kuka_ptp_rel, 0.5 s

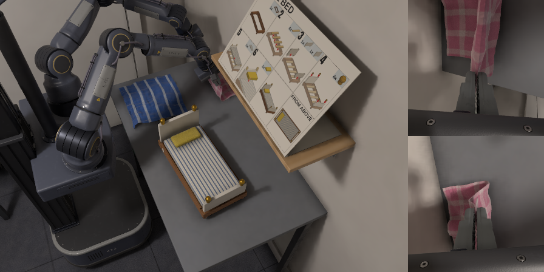R joints -47 70 -57 69 36 46 88, 649 -25 875, 37 0 -93, -93 -1 -37, 3. L joints 25 58 54 78 -80 63 -46, 649 187 876, 38 0 -92, -92 -1 -38, 2. Torso joints 461. Base. Camera 138 -1022 2019, 25 54 -81, 91 -40 1

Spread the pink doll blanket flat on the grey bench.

R: PTP_REL {A1 2.62, A2 2.70, A3 2.73, A4 -1.18, A5 -0.71, A6 9.56, A7 0.86}
R: GRIP(3.7)
L: PTP_REL {A1 0.83, A2 3.75, A3 -0.24, A4 -0.26, A5 5.03, A6 7.33, A7 -2.25}
L: GRIP(0.0)
SET_torso({t1 -0.8})
